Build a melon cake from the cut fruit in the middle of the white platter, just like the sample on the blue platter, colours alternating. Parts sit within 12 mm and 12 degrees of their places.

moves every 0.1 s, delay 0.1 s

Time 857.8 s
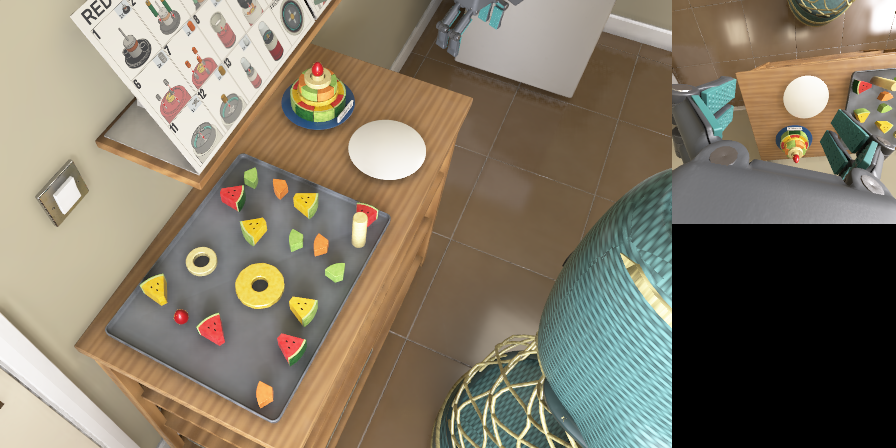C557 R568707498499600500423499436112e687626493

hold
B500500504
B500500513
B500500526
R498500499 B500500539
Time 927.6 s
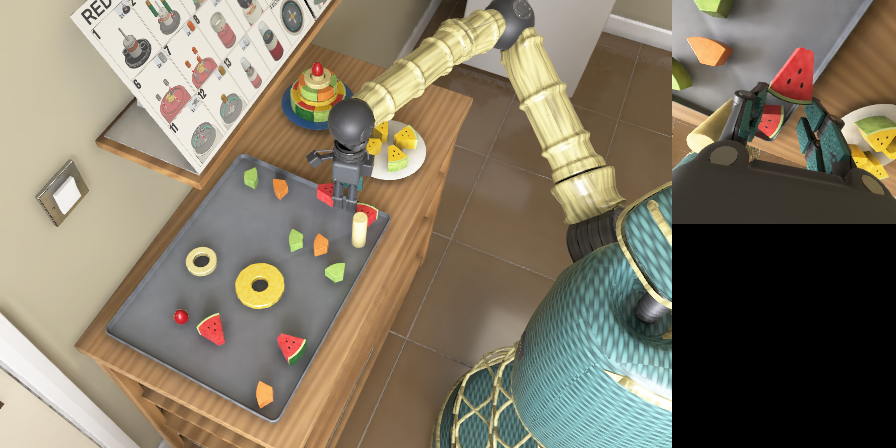C557 R510772449499600500526500597049e599724529

R540491532500505499500e544517522
R542494533500506499500
R543495534500506500500
R544496534500506500500
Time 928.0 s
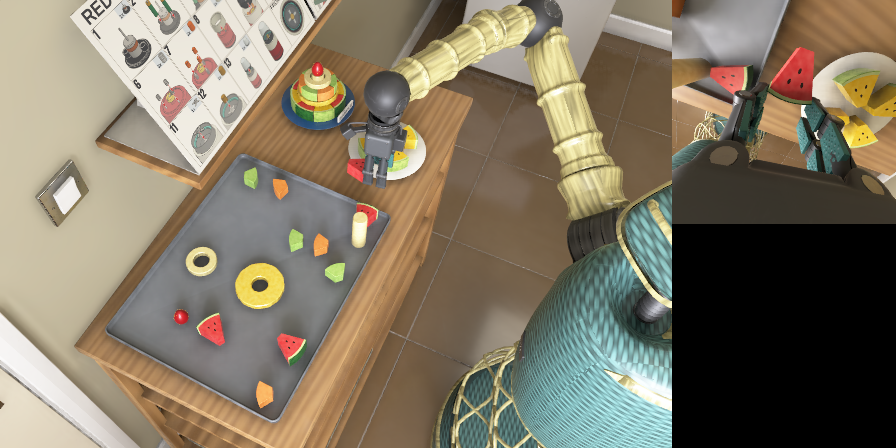C557 R528768463499600499533501594049e618730537

R543496533500506499500
R538497530501506498500
R534498527501505499500
R528501521501503499500
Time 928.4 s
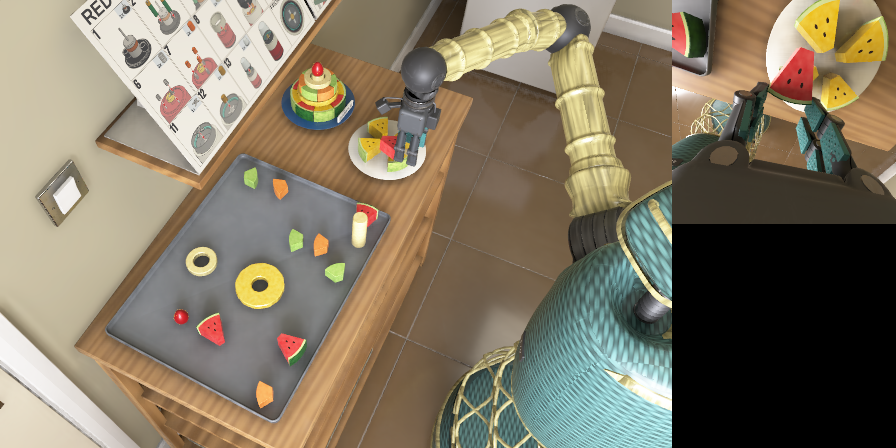C557 R546766476499600499542501591049e639741543

R522504517500503499500
R512506510
R506506505501501499500
hold
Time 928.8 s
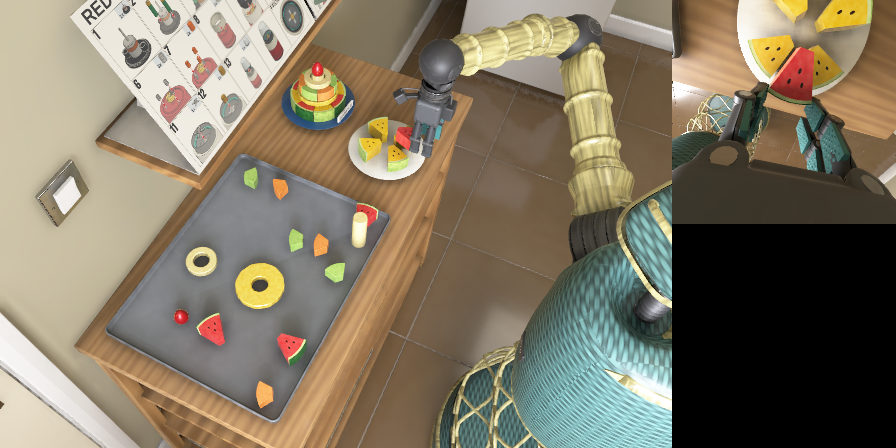C557 R554768483499600499545501589049e650750545

hold
hold
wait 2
R500501499
R500503498500499500500
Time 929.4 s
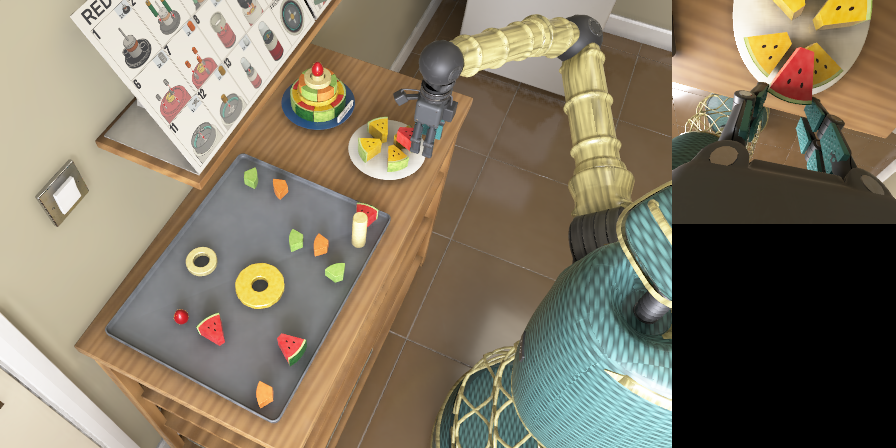C557 R554769483500600500545500589049e650750545

R500504497
R500504498500499500500
R500504499
R500505499
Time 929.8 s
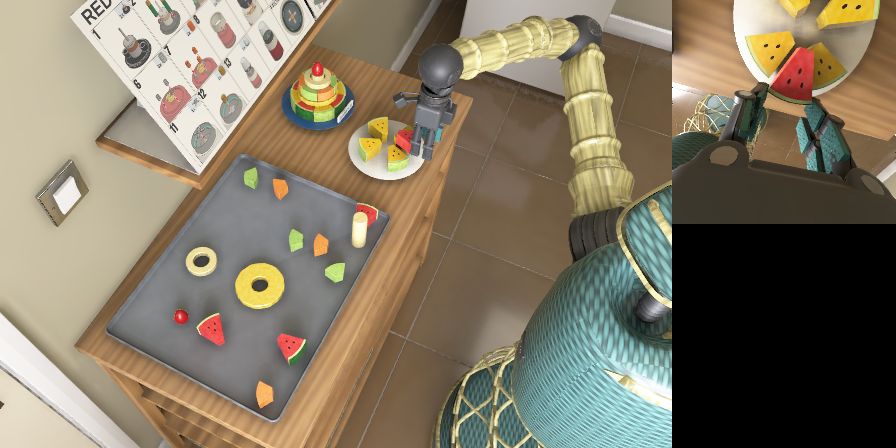C557 R554770482500600500544500590049e650751545

R500505499
R500505499
R500504499
R500504499
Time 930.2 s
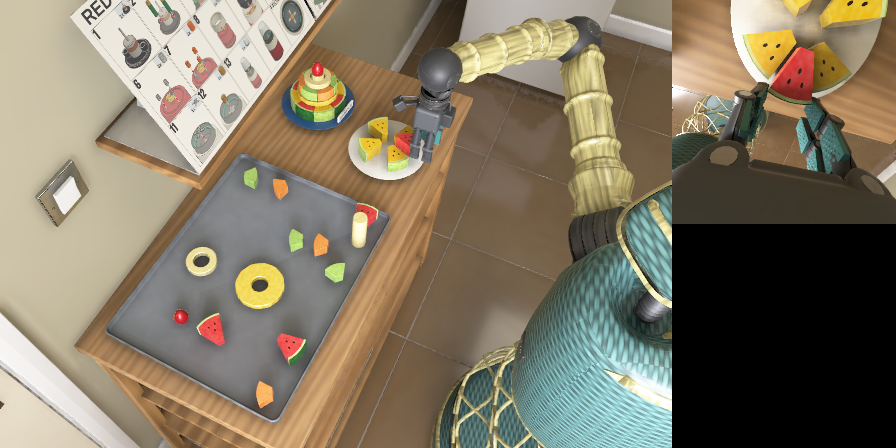C557 R554773482500600500544500590049e650752545

R500505499
R500505500
R500505500
R500505499
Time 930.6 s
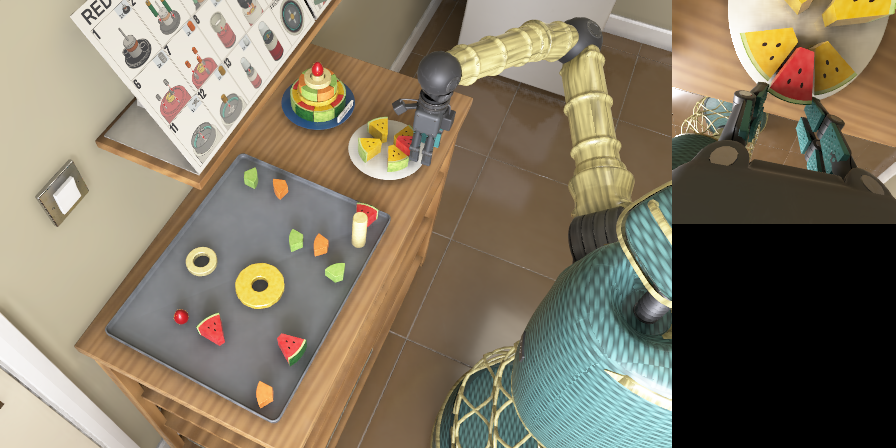C557 R554775482500600500544500590049e651753545

R500505499
R500505500
R500505500
R500504499
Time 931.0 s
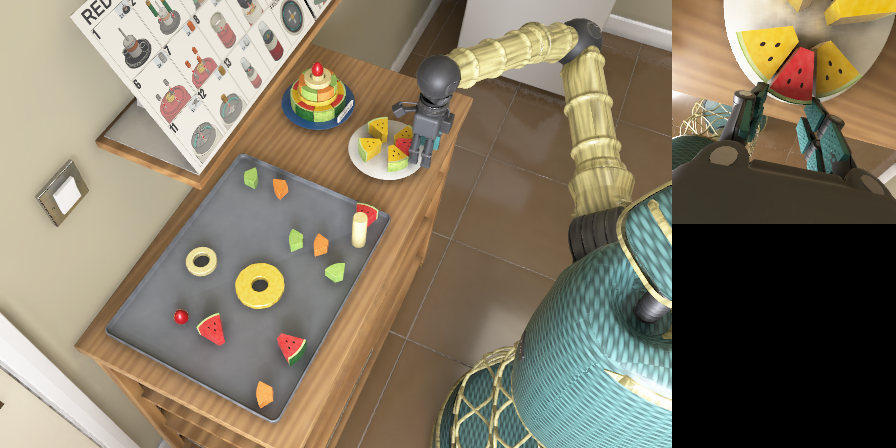C557 R554778482500600500544500590049e651754546

R500504499
R500505499
R500505499
R500504499
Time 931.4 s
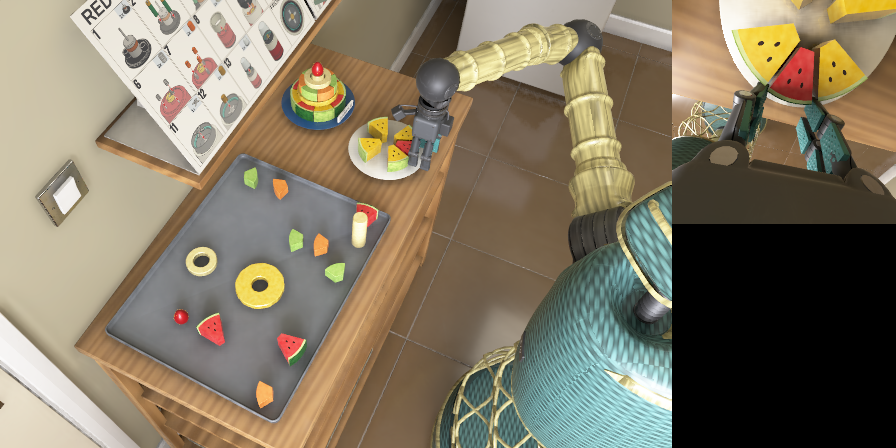C557 R554780482500600500544500590049e652754546

R500499500
R500499500
hold
hold
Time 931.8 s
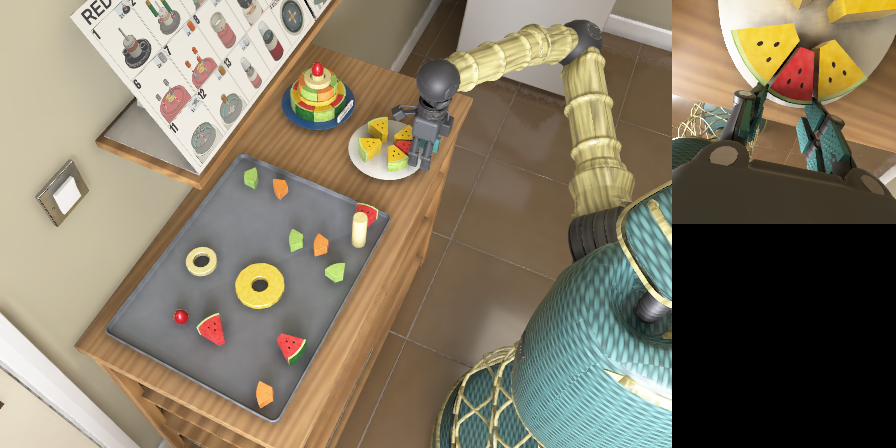C557 R554780483500600500544500590049e652754546

hold
hold
R500499499500500500516
hold
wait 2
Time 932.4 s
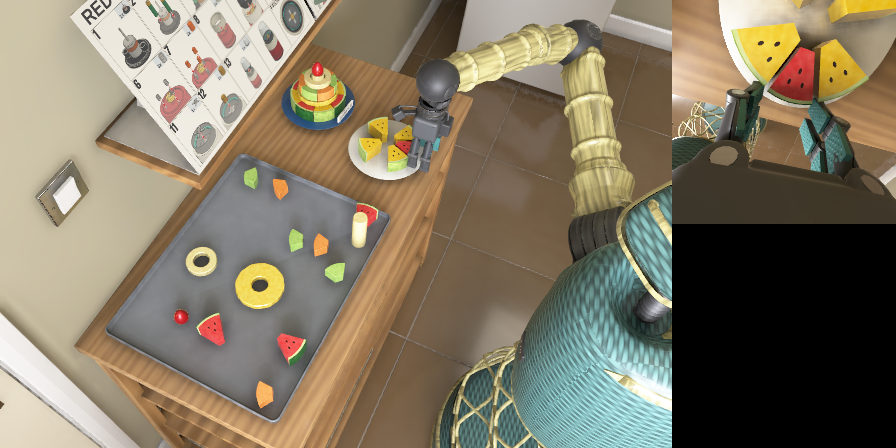C557 R554780482500600500544500590066e652754546

R500498500
R500493499
R500486498
R499478497
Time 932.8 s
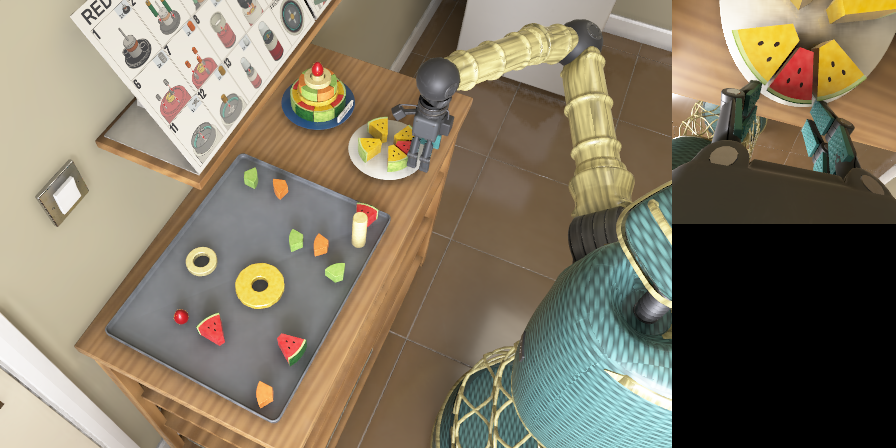C557 R554779482500600500544500590065e652754546

R497475491
R494476482
R490482471501501500500
R487488460
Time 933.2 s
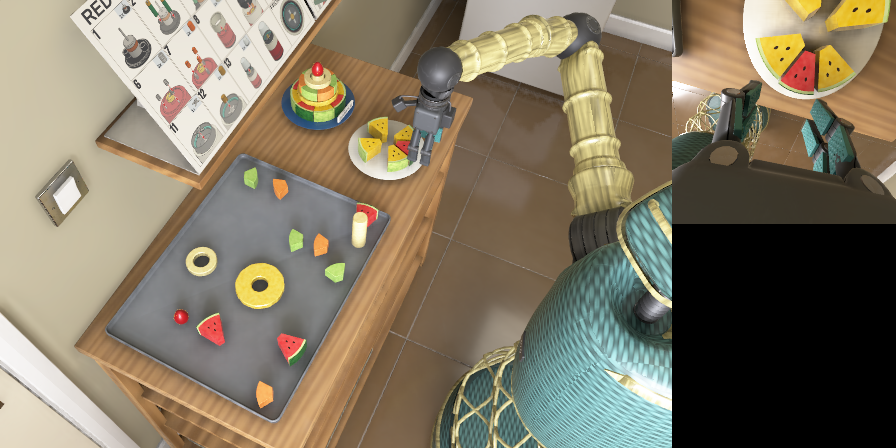C557 R553769479500600500544500590065e647747544

R484494452500501500500
R483498448500502500500e460466486
R482501447500502500500e456468483
R482503448499502500500
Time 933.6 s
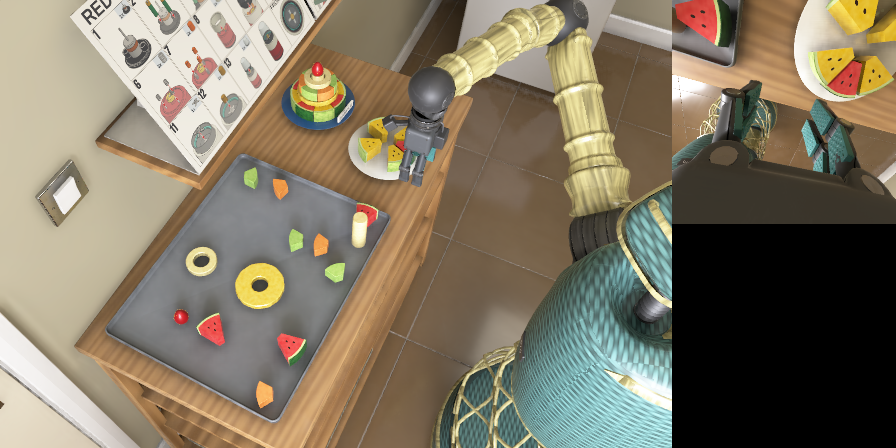C557 R546766459500600501546499589065e632732540

R481502447499503500500
R481502448499503501500
R479502448499503501500e456473472
R477503450499504500500e455476470
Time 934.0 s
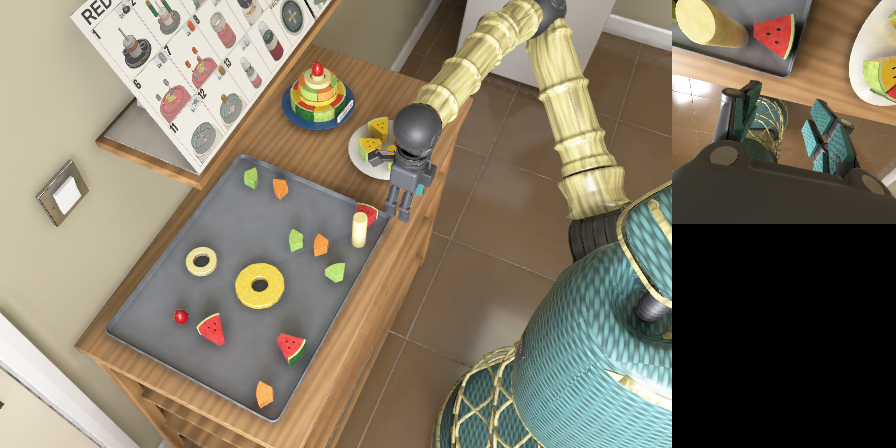C557 R537767437500600501549499587065e613717530

R475503450499504500500e455477467
R475502450499504501500e458478465
R474502451499504501500e459480463
R472502452499504501500e460483461
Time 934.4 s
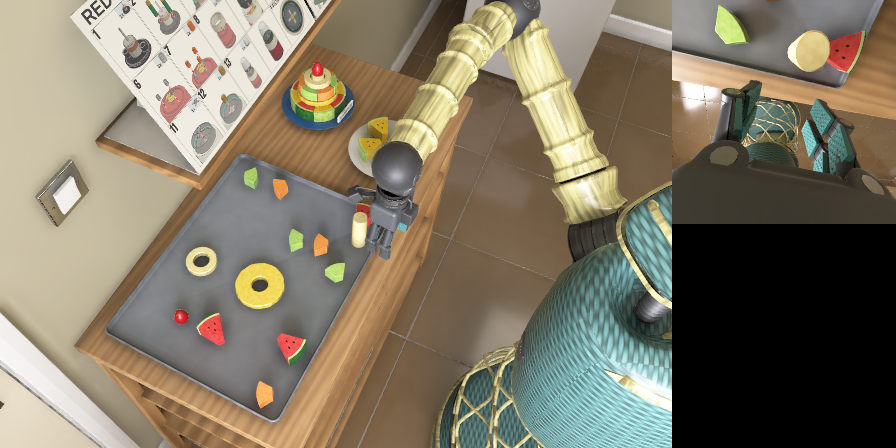C557 R528768418501600501553499585065e592706515

R470502453499504501500e461486460
R469502453499504501500e462489459
R468502454500503501500e463491458
R467503455500503501500e465494458
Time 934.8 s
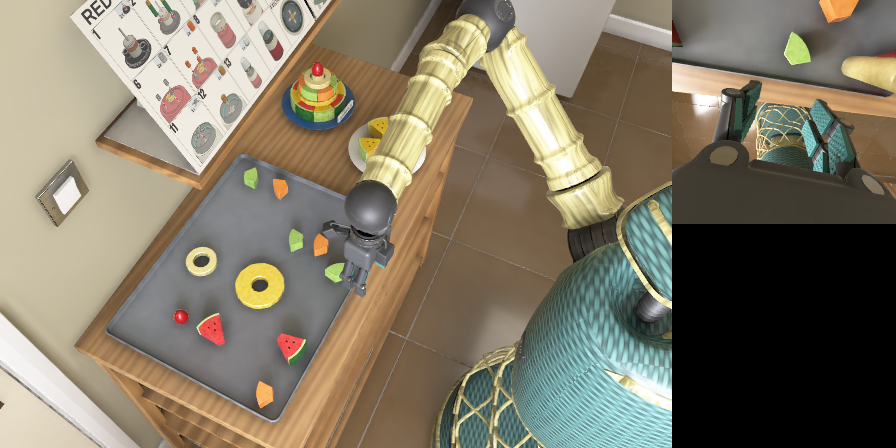C557 R514769395501600500559499581065e574699498

R467503456499503501500e467496458
R466502457499502501500e469498457
R468502458499502501500e471500458
R470503461e474502461
